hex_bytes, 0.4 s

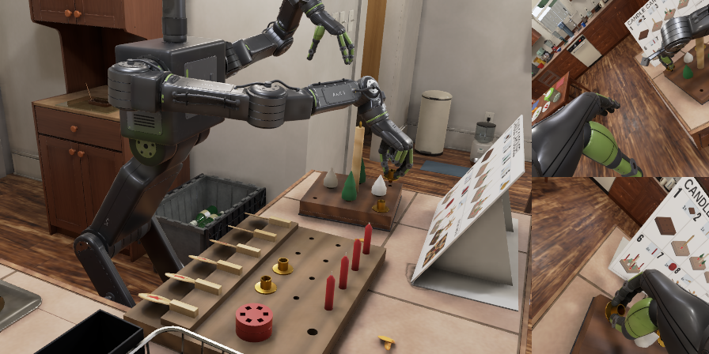R 346 481 1276, -5 100 -1, 88 4 -47, 11, tips 14 32 124, 24 57 124, 7 60 125, -10 43 56, -22 42 51. L 195 243 1586, 0 100 0, -91 0 41, 96, tips 15 12 123, 21 -106 124, 4 -106 125, -13 -107 122, -28 -104 102. Base. Camera 563, 1 37 93, 100 -3 0

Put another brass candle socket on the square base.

7ED80486A7B77BA7FEFFF800800800800800800800800800800800800800800800800800800800800800000800800800800800800800800800800800800800800800800800800
